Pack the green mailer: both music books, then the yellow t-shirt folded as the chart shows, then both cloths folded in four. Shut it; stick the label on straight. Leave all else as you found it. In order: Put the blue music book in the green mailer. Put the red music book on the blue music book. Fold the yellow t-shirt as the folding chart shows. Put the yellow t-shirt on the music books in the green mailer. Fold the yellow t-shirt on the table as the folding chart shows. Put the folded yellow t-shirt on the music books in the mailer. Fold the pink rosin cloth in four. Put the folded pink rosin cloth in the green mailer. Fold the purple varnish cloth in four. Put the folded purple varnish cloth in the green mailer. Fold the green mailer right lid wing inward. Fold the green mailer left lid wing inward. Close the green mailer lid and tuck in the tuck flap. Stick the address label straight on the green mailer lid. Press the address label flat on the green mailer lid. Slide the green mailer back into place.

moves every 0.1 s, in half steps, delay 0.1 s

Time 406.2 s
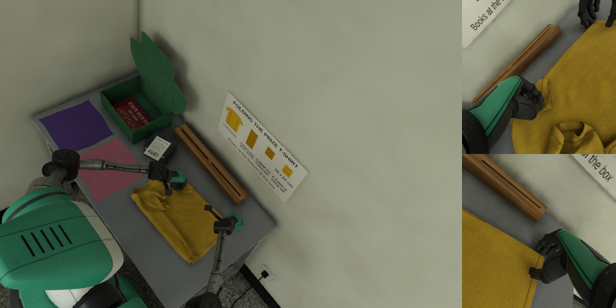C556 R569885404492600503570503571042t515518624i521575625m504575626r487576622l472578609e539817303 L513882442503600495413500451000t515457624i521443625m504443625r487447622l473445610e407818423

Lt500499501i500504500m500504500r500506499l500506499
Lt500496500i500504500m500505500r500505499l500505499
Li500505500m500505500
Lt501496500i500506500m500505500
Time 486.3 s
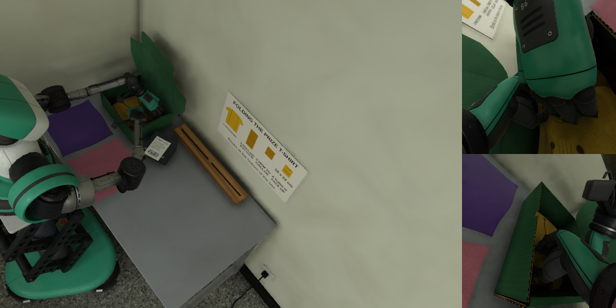C556 R453878522512599511459495591034t515522625i521571625m504571625r487572622l472574610e466809415 L473876540512598518415501553034t515478625i521429626m504429625r487428622l473426609e379823501

R500510500 L500510500
R500506500 L500504500
L500502500
hold
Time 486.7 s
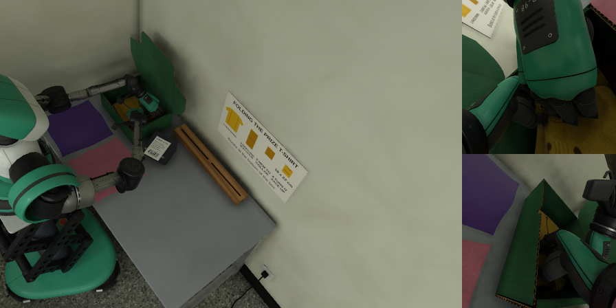C556 R453879522512599511459495591034t515522625i521571625m504571625r487572622l472574610e465809415 L473877540512598518415501553034t515478625i521429626m504429625r487428622l473426609e379823501

hold
R501500498498500499500t500503500i500498500m500497500r500497500l500498500 Lt500497500i500503500m500503500r500503500l500502500
Rt501507499m500499500r500494500l500494500 L500500497498500499500t500492498i500504499m500502499r500506500l500506500
R501500498496500499500t502518496i499492499m500496499 L500502497497500497500t501481495i500510498m500505499r500506500l500506500
R501502498494502498500t503529490i499485496m500492497r500495500l500495500 L501502498497500495500t503471490i499515496m500507498r500505500l500505500
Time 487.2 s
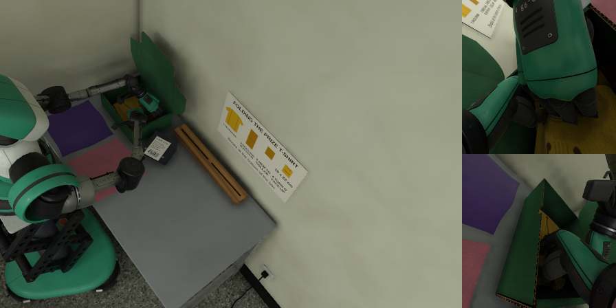C556 R454879522513599510459496591025t516529623i521568625m504569625r487567622l472569610e465809416 L473877539513598517415502553022t515469623i521434625m504431624r487433622l473431609e379823501

Rt503529488i499483495m500490497r500497500l500497500 L501500498497502495500t503473489i499515495m500508497l500503500
R501500498497500497500t502520491i500487496m500491498r500496500l500496500 L501500498498502496500t502481492i500512496m500508498r500504500l500504500
R501500498496500499500t501512495i500490497r500496500l500496500 L501500498498500496500r500504500l500504500
R501500498496500499500t501512495i500488496m500496499r500496500l500496500 L501500498498500496500i500512497m500504500l500504500
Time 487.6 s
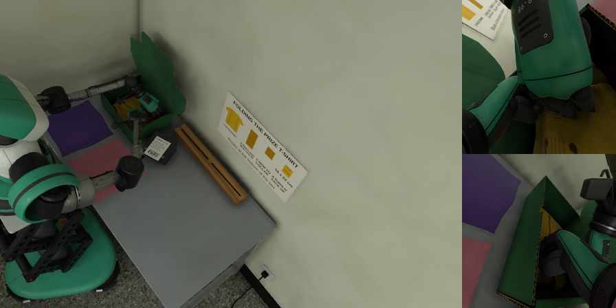C556 R454880522514599507459500591000t517548618i521560623m504559622r487562622l472564610e465808417 L474877539516598515416506554000t516453618i521440624m504439623r487438622l473436609e379824501

Rt502513495i499487496m500496500r500496500l500496500 L500500500498502496500t502486494i499514496m500505499r500503500l500504500
R501500498497500497500t502513494i499486495m500496499r500496500l500496500 L500500500497502497500i499515495m500506498r500503500
Rt502514493i499485495m500495499 L498500499495500496500t502484493i499515495m500507499r500504500l500503500
Rt502515493i499484495r500497500l500497500 L501500498i498516494m501506498l500503500
